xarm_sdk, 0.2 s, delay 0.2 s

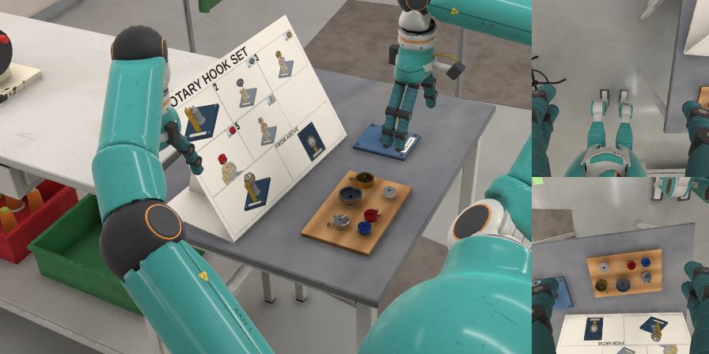R 307 -430 238, 0 0 -100, 0 100 0, 126, tips 0 -75 146, 12 74 147, -12 74 147. L 527 -36 268, 0 0 -100, 0 -100 0, 126, tips 0 75 145, 12 -74 147, -12 -74 147. Base. Camera -145 602 955, 48 -64 -59, -83 -56 -7
right.set_servo_cartesian([307.0, -429.9, 238.5, -180.0, -0.1, 179.9])
right.set_gripper_position(850)
right.move_thumb(0.0, -74.9, 145.6)
right.move_index(11.5, 73.6, 146.7)
right.move_middle(-11.5, 73.6, 146.7)
left.set_servo_cartesian([526.7, -35.8, 267.6, 179.9, 0.0, 0.0])
left.set_gripper_position(850)
left.move_thumb(0.0, 75.1, 145.4)
left.move_index(11.5, -74.0, 146.6)
left.move_middle(-11.5, -74.0, 146.5)
base.move(0.0, 0.0, 0.0)

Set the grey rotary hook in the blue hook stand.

right.set_servo_cartesian([307.1, -429.3, 238.7, -180.0, 0.0, 179.9])
left.set_servo_cartesian([526.9, -35.3, 267.5, 180.0, 0.0, 0.1])
base.move(-31.6, -39.7, 5.7)
